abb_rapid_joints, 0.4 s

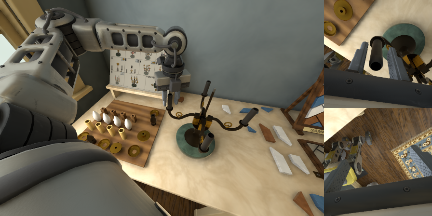R joints 24 116 14 109 129 -115 26, 250 -390 441, 0 0 -100, 0 -100 0, 110. L joints 112 55 -105 116 -77 87 109, 389 217 232, -1 0 -100, 76 -65 0, 36. Torso joints 473. Base. Head 36 44. Camera 106 49 510, 58 43 -69, 59 -80 0
T_ROB_R: MoveAbsJ [23.8,115.5,14.1,109.5,129.0,-115.2,26.3], vmax, fine, tool0;
T_ROB_R: g_MoveTo 110.0;
T_ROB_L: MoveAbsJ [111.9,54.7,-105.4,115.9,-77.3,87.1,108.8], vmax, fine, tool0;
T_ROB_L: g_MoveTo 35.7;
Set_torso [472.5];
Set_base [0.0,0.0,0.0];
Set_head [36.5,43.7];

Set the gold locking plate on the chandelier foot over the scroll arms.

T_ROB_L: MoveAbsJ [113.2,54.5,-104.2,115.3,-75.7,88.9,108.6], vmax, fine, tool0;
T_ROB_L: g_MoveTo 40.9;
